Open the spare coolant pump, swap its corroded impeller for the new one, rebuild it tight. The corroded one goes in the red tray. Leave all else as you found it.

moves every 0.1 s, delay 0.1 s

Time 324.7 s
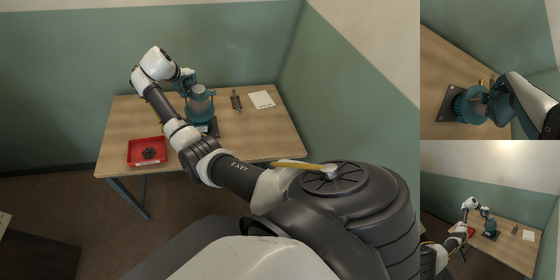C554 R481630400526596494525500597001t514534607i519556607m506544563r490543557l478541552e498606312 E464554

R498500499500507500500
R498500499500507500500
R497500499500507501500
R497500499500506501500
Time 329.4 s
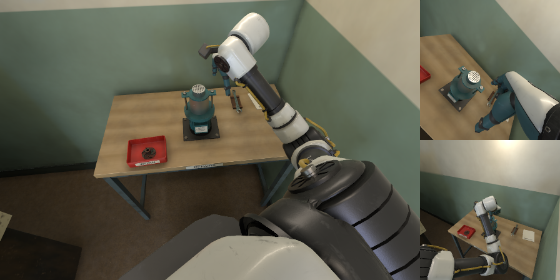C554 R512605387500600500462500593070t515487623i515601625m506544574r490540566l479539559e566606318 E464554

hold
hold
hold
hold
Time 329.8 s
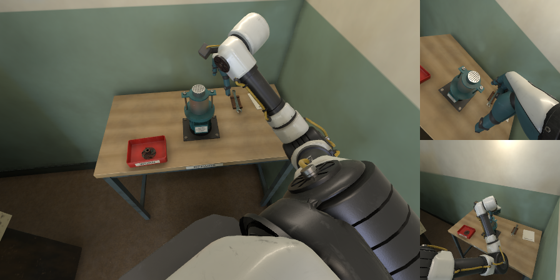C554 R512605387500600500462500593070t515487623i515601625m506544574r490540566l479539559e566606318 E464554

hold
hold
hold
hold
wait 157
done
